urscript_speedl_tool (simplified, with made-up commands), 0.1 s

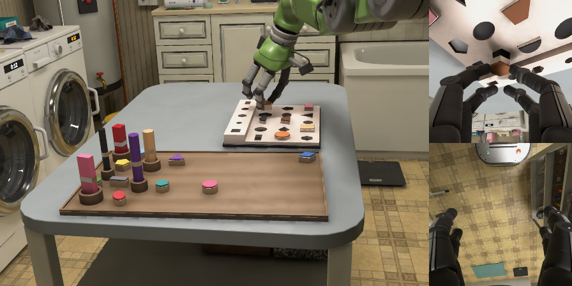R 554 274 769, 0 100 0, -94 0 34, 126, tips 18 -74 147, 18 74 147, -18 74 147, -18 -74 147. L 85 346 1149, -31 91 28, -66 0 -75, 25, tips 19 19 147, 18 -22 147, -18 -11 145, -18 13 145. Base. Camera 401, -2 37 93, 100 5 0

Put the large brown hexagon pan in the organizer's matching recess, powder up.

right: speedl(in_tool([0.000, 0.000, 0.000, 0.00, 0.00, 0.00]), a=5)
right: rq_move(0)
right: set_thumb([0.000, 0.000, 0.000])
right: set_index([0.000, 0.000, 0.000])
right: set_middle([0.000, 0.000, 0.000])
right: set_ring([0.000, 0.000, 0.000])
left: speedl(in_tool([0.000, 0.000, 0.000, 0.00, 0.00, 0.00]), a=5)
left: rq_move(235)
left: set_thumb([0.000, 0.000, 0.000])
left: set_index([0.000, 0.000, 0.000])
left: set_middle([0.000, 0.000, 0.000])
left: set_ring([0.000, 0.000, 0.000])
set_base([0.000, 0.000, 0.00])
